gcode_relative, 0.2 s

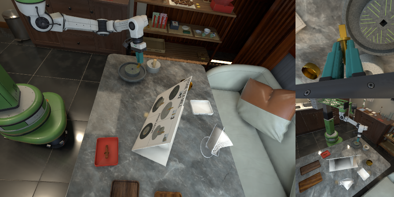R 846 -256 170, 12 -27 -95, -38 87 -30, 11. Base. Camera 505 -1004 805, 33 54 -78, 92 -37 13

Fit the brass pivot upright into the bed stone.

G91 G1 X-7.7 Y12.6 Z-4.6 A4.8 B-11.4 C-6.9 S0.0
